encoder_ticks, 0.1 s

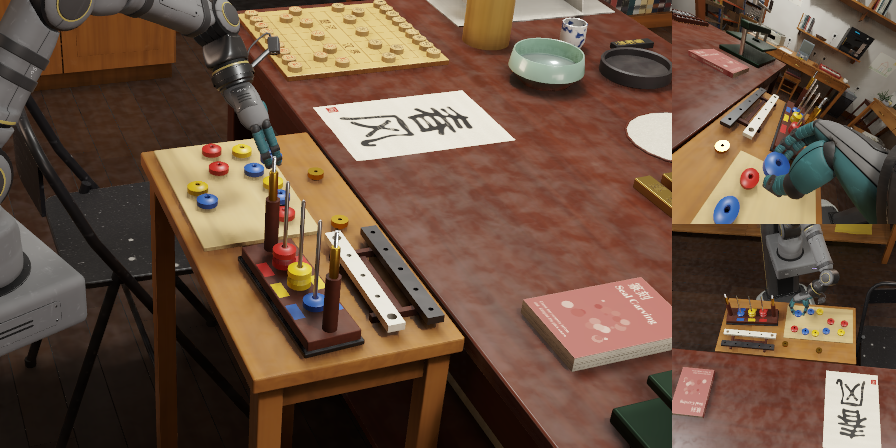R joints -2 29 5 90 137 -76 -31, 515 -81 119, 29 -16 -94, -49 -87 0, 29, tips 13 18 104, 20 59 105, 5 60 105. Torso joints 462. Base. Camera -472 -1236 944, 60 60 -53, 74 -67 6
2023,2379,2102,3073,3601,1180,1695,29,13,18,104,20,59,105,5,60,105,462,0,0,2048

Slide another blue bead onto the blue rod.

2086,2314,2083,3086,3599,1192,1601,14,14,23,104,20,56,105,5,58,105,461,0,0,2048
